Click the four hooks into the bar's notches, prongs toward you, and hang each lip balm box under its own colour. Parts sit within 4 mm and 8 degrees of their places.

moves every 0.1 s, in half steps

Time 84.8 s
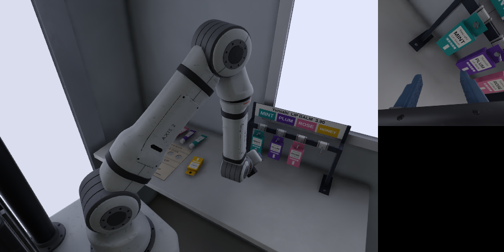C534 R559663422545555570573432507061e518539372

R464508516471478486500
R464508516471478486500
R464508516471476486500
R464506516472474487500
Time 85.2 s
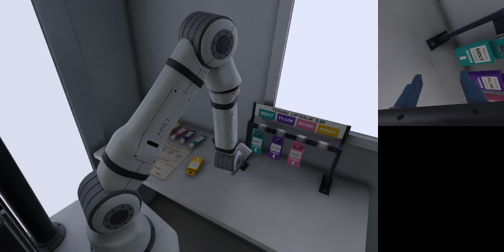C534 R551665425540565565562429533061e511536375

R464506516472474487500
R464506516472474487500
R464506516474474489500
R462504515475474487500
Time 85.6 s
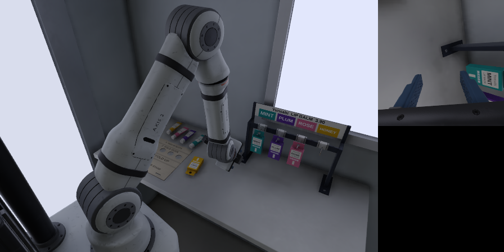C534 R544666429535574558548433557061e505533378

R462506515475472487500
R464506516475470487500
R465506518475470490500
R464506516476470492500
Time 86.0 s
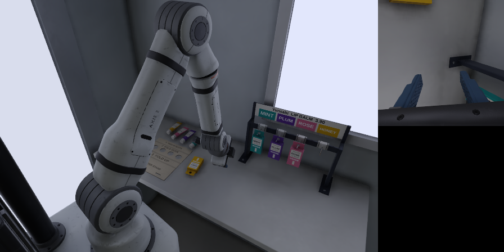C534 R536667433530581551528442576061e499531382

R462506515478470490500
R462506515478470490500
R464504516476470492500
R464504516476468492500
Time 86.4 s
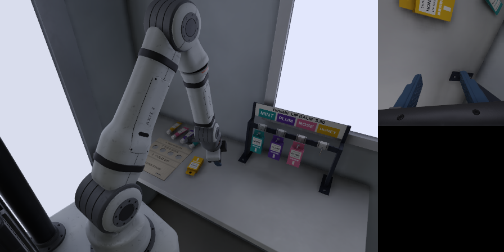C534 R528668436525587543507454589061e494530385

R464504516479468492500
R461506516479468495500
R461506516479466495500
R462506518479466495500
